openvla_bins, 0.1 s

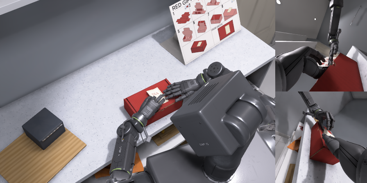R 194 36 1409, -25 62 75, -96 -4 -28, 26, tips 46 87 62, 23 121 81, 4 130 85, -15 121 82, -33 103 71. L 90 41 1335, 39 -36 85, -50 69 52, 18, tips 13 -23 104, 21 -54 106, 5 -53 105, -9 -35 49, -19 -34 45. Base. Camera 2021, 1 -61 -79

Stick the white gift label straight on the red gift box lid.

128 128 128 128 128 128 69 128 128 128 128 128 128 128 129 127 128 128 128 128 128 128 128 128 128 128 128 128 88 128 129 129 128 128 128 128 128 129 128 128 128 128 128 128 128 128 128
